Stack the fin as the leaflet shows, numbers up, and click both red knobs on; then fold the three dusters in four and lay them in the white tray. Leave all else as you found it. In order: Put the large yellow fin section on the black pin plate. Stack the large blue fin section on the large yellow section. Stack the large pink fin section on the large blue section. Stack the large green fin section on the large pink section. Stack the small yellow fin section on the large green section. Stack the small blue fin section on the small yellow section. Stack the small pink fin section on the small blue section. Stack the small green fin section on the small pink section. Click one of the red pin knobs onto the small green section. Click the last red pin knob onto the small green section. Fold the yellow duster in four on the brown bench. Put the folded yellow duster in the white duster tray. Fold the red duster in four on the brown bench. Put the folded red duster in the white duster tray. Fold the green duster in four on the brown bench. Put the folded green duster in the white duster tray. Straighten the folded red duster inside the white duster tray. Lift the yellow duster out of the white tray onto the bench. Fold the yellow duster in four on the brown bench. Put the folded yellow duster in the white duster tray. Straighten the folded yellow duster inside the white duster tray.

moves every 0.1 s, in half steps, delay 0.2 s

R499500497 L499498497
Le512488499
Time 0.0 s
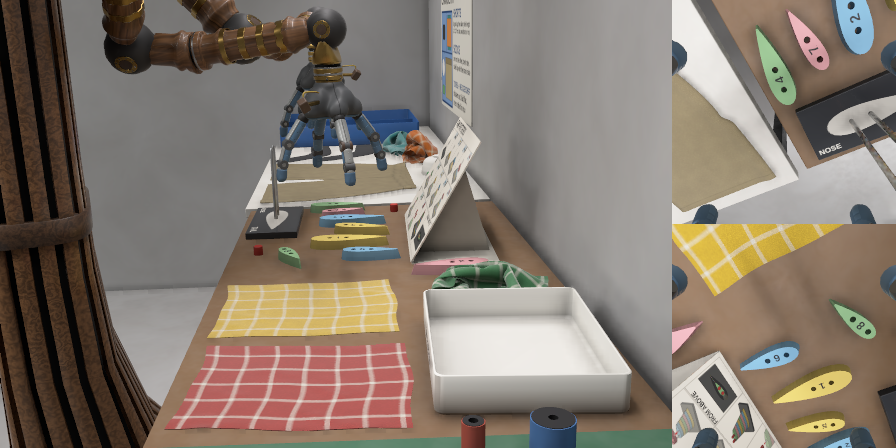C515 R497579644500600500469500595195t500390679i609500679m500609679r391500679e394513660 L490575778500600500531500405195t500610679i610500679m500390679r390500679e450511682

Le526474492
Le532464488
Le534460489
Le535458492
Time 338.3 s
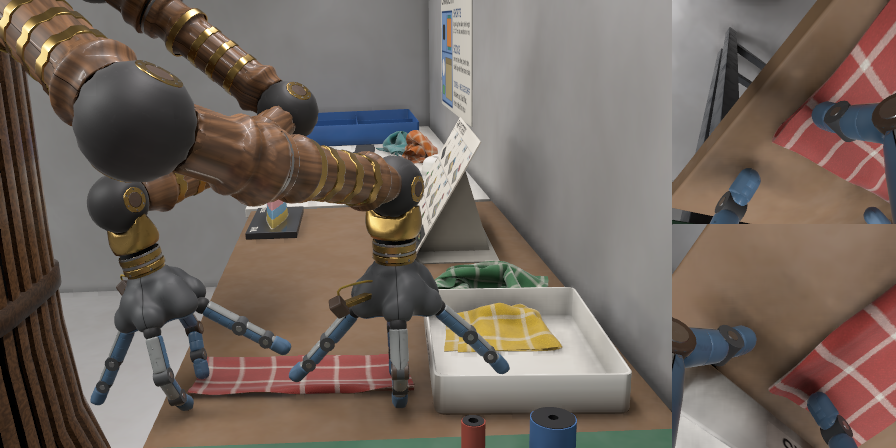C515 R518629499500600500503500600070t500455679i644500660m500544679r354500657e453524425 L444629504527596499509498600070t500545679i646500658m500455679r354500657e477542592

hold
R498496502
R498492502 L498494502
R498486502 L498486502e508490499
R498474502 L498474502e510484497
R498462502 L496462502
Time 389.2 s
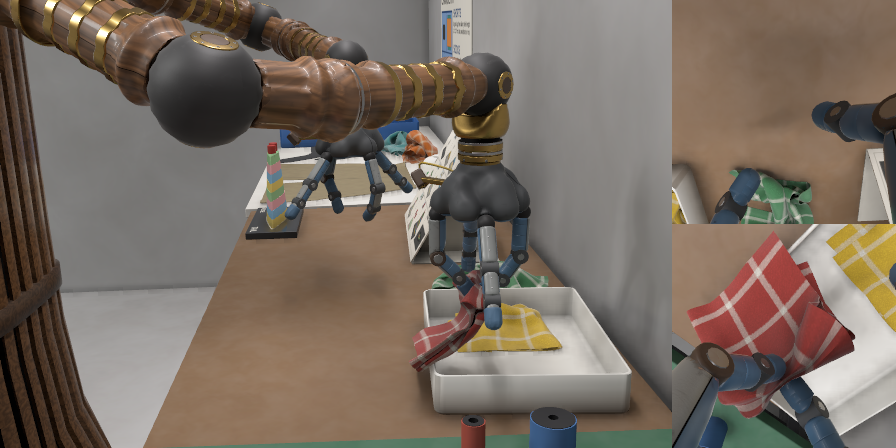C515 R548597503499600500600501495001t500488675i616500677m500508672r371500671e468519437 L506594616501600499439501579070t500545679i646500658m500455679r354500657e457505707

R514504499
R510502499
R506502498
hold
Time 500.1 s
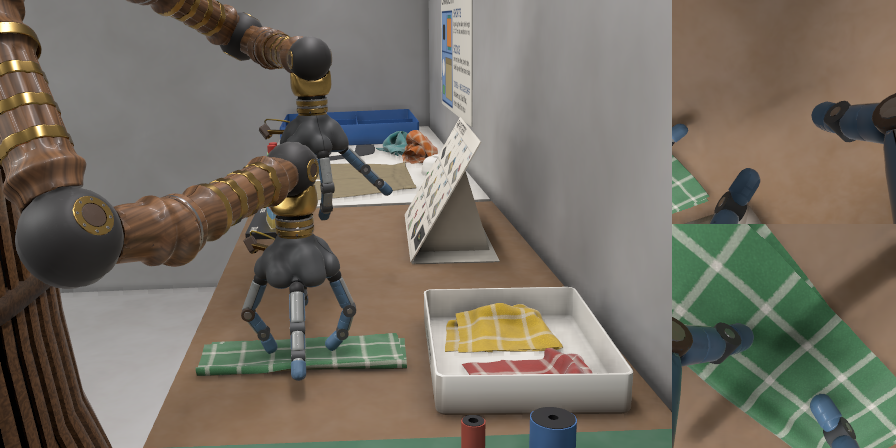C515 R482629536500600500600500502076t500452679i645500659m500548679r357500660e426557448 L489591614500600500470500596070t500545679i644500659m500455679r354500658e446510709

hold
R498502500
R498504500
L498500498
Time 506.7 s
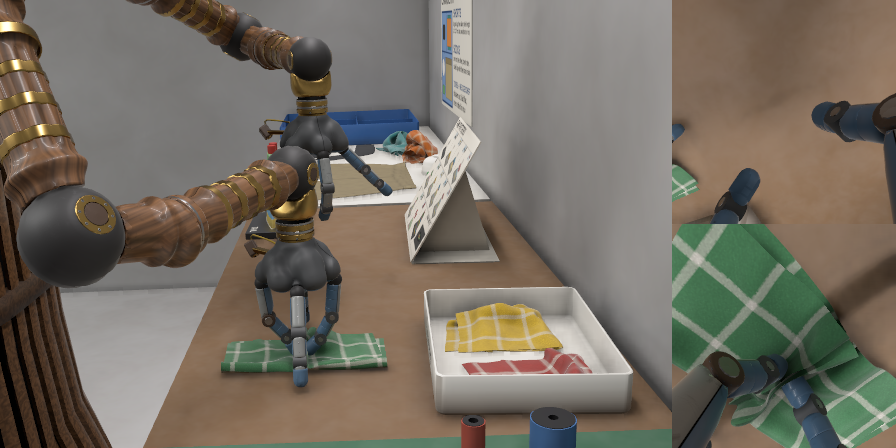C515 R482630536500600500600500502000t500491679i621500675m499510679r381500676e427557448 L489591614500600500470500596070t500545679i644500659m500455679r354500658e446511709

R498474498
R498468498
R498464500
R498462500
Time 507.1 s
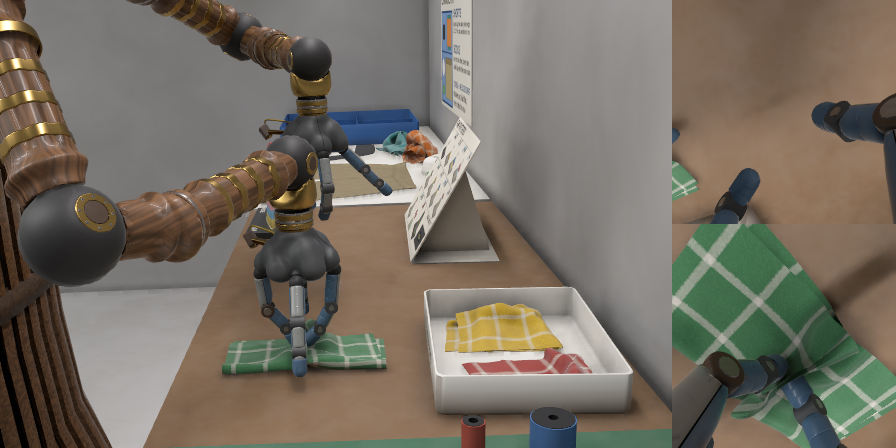C515 R482625536500600500600500502000t500491679i621500675m499510679r384500677e427556447 L489591614500600500470500596070t500545679i644500659m500455679r354500658e446511709

R498462500
R498462498
R498460498
R498460500e518490499
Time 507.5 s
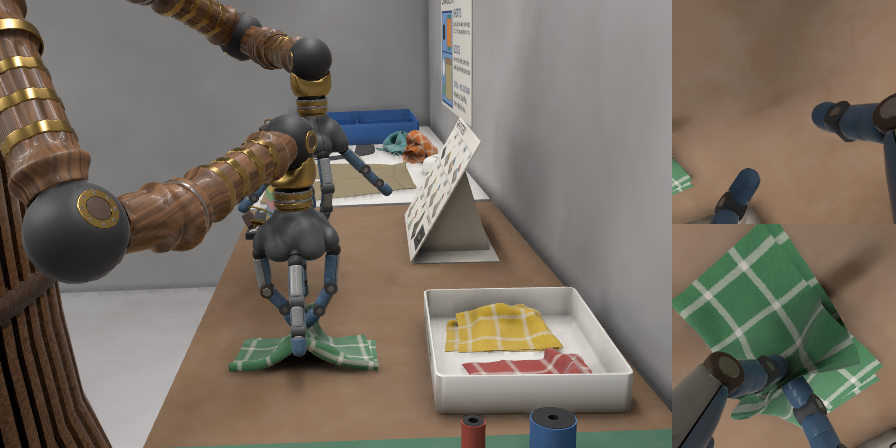C515 R482617536500600500600500502000t500491679i621500675m499510679r385500677e429555447 L489591614500600500470500596070t500545679i644500659m500455679r354500658e446511709

R496460500e533476492
R498460498e543464483
R498460498e547458481
R498460498500500502500e547454481
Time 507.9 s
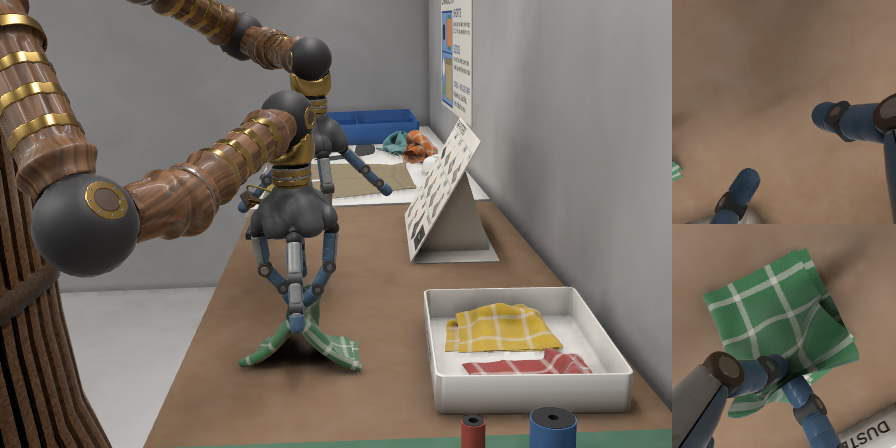C515 R482608536501600500600499502000t500491679i621500675m499510679r385500677e433553445 L489591614500600500470500596070t500545679i644500659m500455679r354500658e446511709

R498460500e547452481
R500460498e547450481
R500462498e545448483
R504464498e541448485
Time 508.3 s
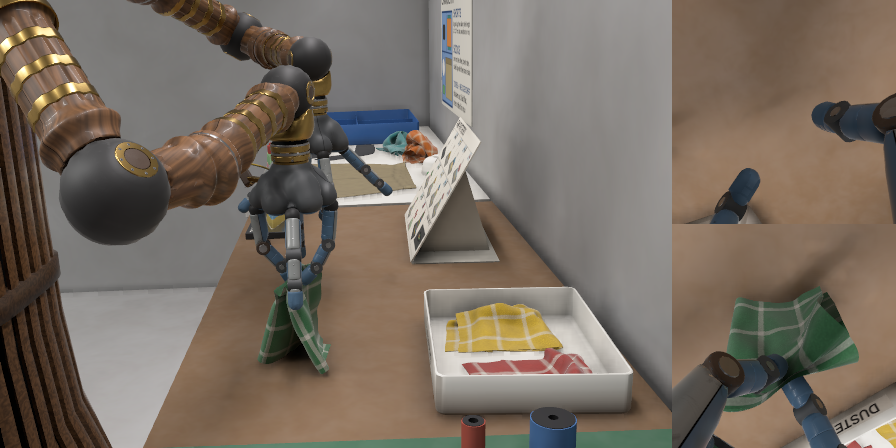C515 R482599536500600500600500502000t500491679i621500675m499510679r385500677e443543441 L489591614500600500470500596070t500545679i644500659m500455679r354500658e446510709

R508468497e529464492
R512472495e518478495
R518478493500502500500e524468494
R524482494e533454490
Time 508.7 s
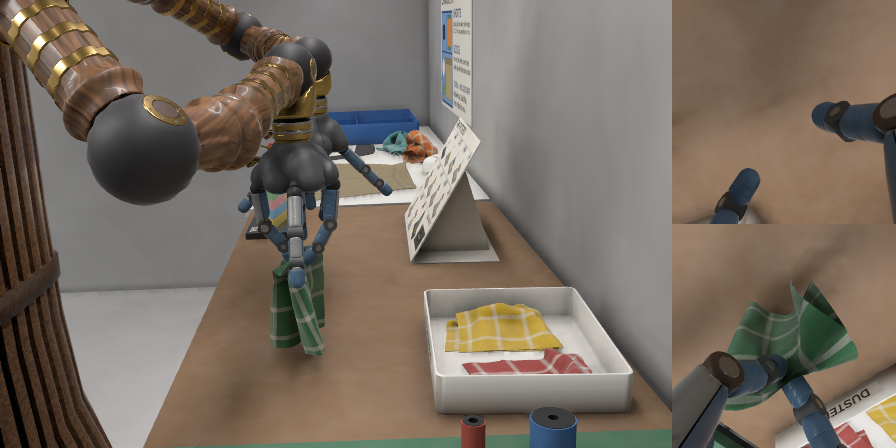C515 R484591536500600500600500502000t500491679i621500675m499510679r385500677e451532438 L489591614500600500470500596070t500545679i644500659m500455679r354500658e446510709

R531486492502502500500e526462494
R535490492502502500500
R535490492500502500500
R535490490500502500500
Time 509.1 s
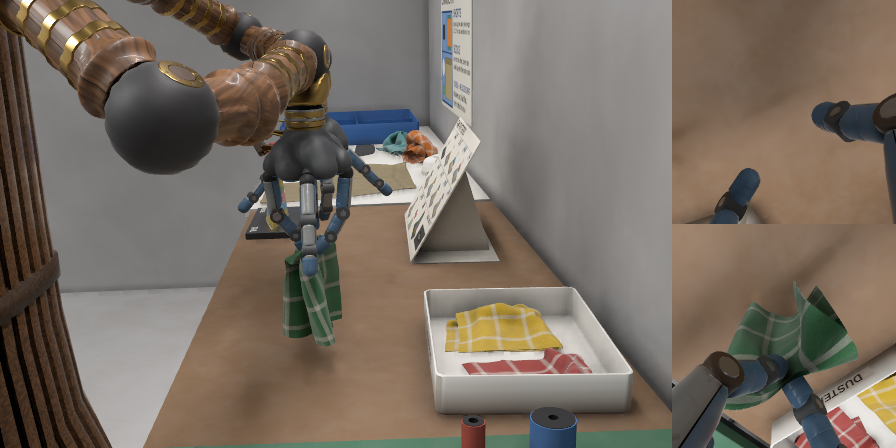C515 R489587535500600500600500500000t500491679i621500675m500510679r385500677e457524436 L489591614500600500470500596070t500545679i644500659m500455679r354500658e446511709

R537492490500502500500
R537494490500504498500
R535492492
R533492492e512486503
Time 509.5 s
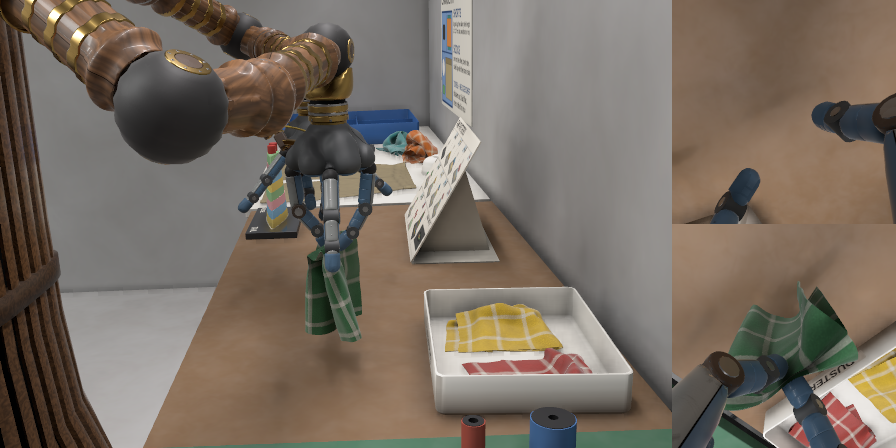C515 R498585533499600500600501499000t500491679i621500675m500510679r385500677e459522437 L489591614500600500470500596070t500545679i644500659m500455679r354500658e446511709

R531492492500502500500e514484503
R529492492
R525494492500502498500
R518496493
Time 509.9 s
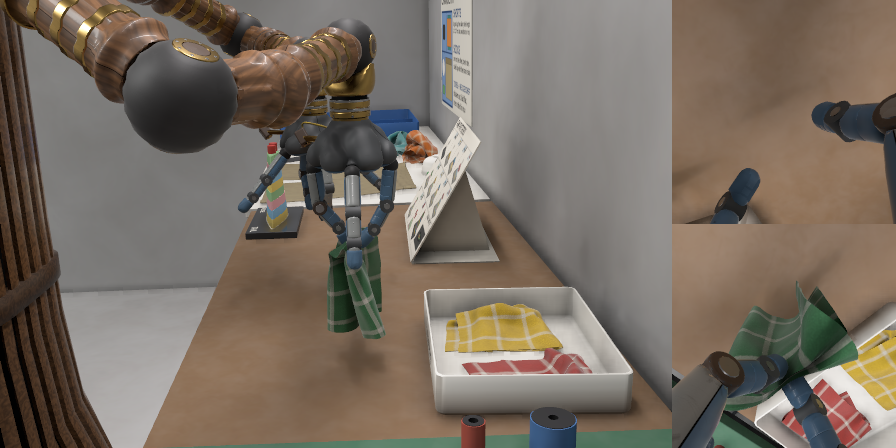C515 R506584531500600500600500497000t500491679i621500675m500510679r385500677e462520437 L489591614500600500470500596070t500545679i644500659m500455679r354500658e446511709

R514496495
R512496497500502500500
R508496499
hold
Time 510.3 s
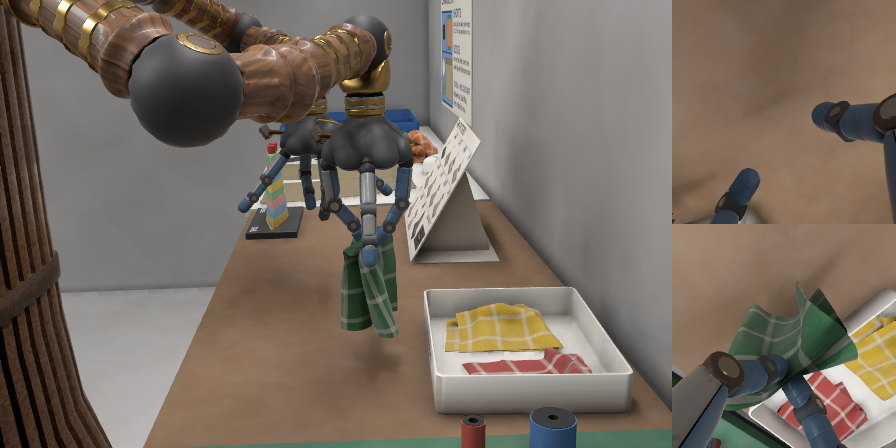C515 R511583530500600500600500496000t500491679i621500675m500510679r385500677e463519438 L489591614500600500470500596070t500545679i644500659m500455679r354500658e446511709

hold
R498498498
hold
hold
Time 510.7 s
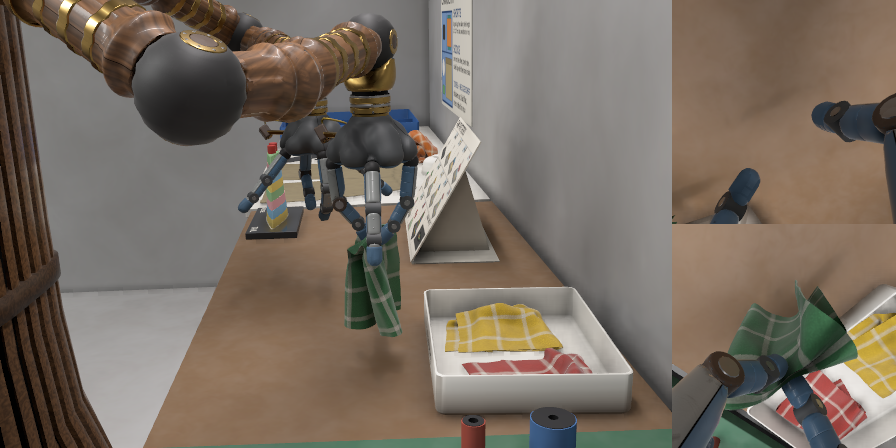C515 R512583530500600500600500495000t500491679i621500675m500510679r385500677e463518438 L489591614500600500470500596070t500545679i644500659m500455679r354500658e446511709

hold
hold
hold
hold
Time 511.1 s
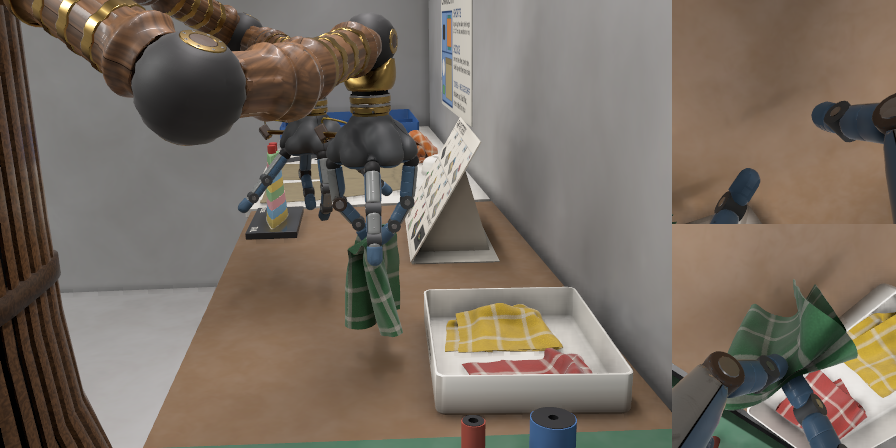C515 R512583530500600500600500495000t500491679i621500675m500510679r385500677e463518438 L489591614500600500470500596070t500545679i644500659m500455679r354500658e446511709

hold
hold
hold
hold
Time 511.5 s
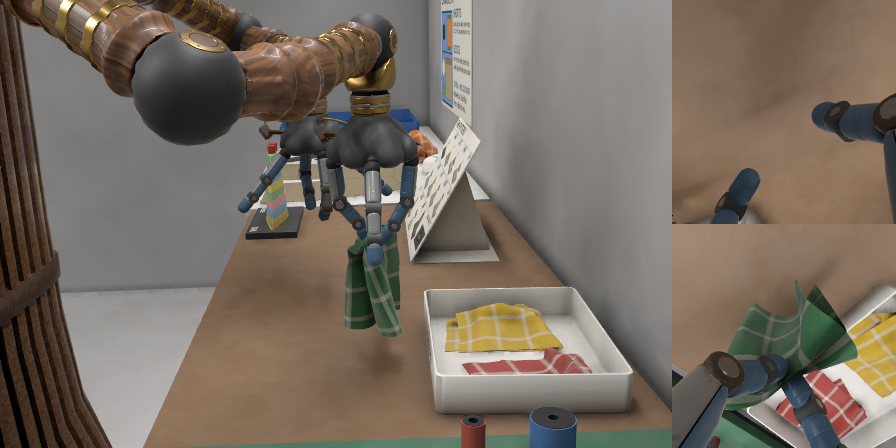C515 R512583530500600500600500495000t500491679i621500675m500510679r385500677e463518438 L489591614500600500470500596070t500545679i644500659m500455679r354500658e446511709

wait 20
R498502498
R498504498
R500506496
R500510496
R500514494
